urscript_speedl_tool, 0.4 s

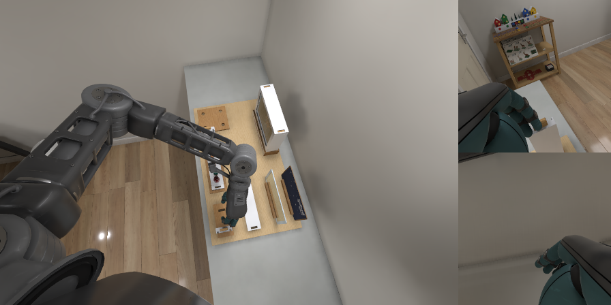R 288 -285 -52, 49 -36 79, -18 -93 -31, 96, tips 15 -12 123, 21 106 124, 4 106 125, -13 107 122. L -15 677 59, -29 96 -4, -16 -1 99, 40, tips 15 -20 125, 24 -75 125, 7 -75 125, -10 -40 66. Base. Head 29 68. Camera 914, 0 93 37, 100 0 0

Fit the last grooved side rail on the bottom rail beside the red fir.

speedl(in_tool([0.000, 0.000, 0.000, 0.00, 0.00, 0.00]), a=5) # right
rq_move(0) # right
set_thumb([0.000, 0.000, 0.000]) # right
set_index([0.000, 0.000, 0.000]) # right
set_middle([0.000, 0.000, 0.000]) # right
set_ring([0.000, 0.000, 0.000]) # right
speedl(in_tool([-0.021, -0.134, 0.036, 0.01, 0.12, 0.01]), a=5) # left
rq_move(149) # left
set_thumb([0.000, 0.000, 0.000]) # left
set_index([0.000, 0.000, 0.000]) # left
set_middle([0.000, 0.000, 0.000]) # left
set_ring([0.000, 0.000, 0.000]) # left
set_base([0.000, 0.000, 0.000])
set_head([0.00, 0.00])
